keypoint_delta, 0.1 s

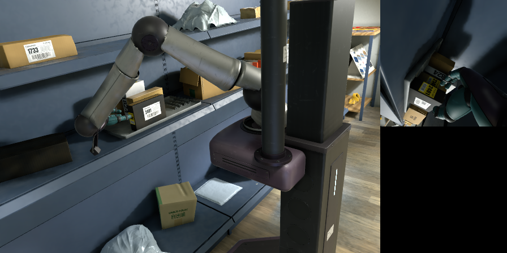R -298 373 1064, 66 21 72, -74 0 68, 50, tips 15 14 125, 23 79 126, 6 79 125, -10 41 66, -22 39 60. Base. Camera 1258, -4 39 92, 99 10 0

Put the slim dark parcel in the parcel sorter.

R486505506497492504504491498t500499500i500500500m500501500r500500500l500500500 B500500500
